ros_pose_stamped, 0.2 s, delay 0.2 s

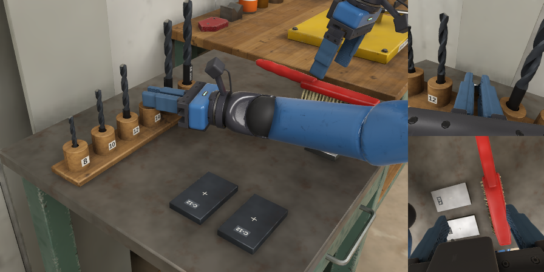R 504 -102 984, 24 6 -97, -7 -99 -8, 94. L 747 146 930, 96 29 -3, 29 -96 0, 13. Camera 240 667 1308, 50 -68 -54, -80 -61 3
right_pose: {position: {x: 0.5038, y: -0.1024, z: 0.9844}, orientation: {x: -0.991, y: 0.041, z: -0.119, w: 0.035}}
right_gripper: {position: 0.0940}
left_pose: {position: {x: 0.7475, y: 0.1456, z: 0.9302}, orientation: {x: -0.708, y: -0.108, z: -0.690, w: 0.102}}
left_gripper: {position: 0.0126}

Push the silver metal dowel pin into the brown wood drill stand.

right_pose: {position: {x: 0.5042, y: -0.1024, z: 0.9840}, orientation: {x: -0.991, y: 0.041, z: -0.119, w: 0.035}}
left_pose: {position: {x: 0.7473, y: 0.1456, z: 0.9220}, orientation: {x: -0.710, y: -0.108, z: -0.688, w: 0.102}}
left_gripper: {position: 0.0002}
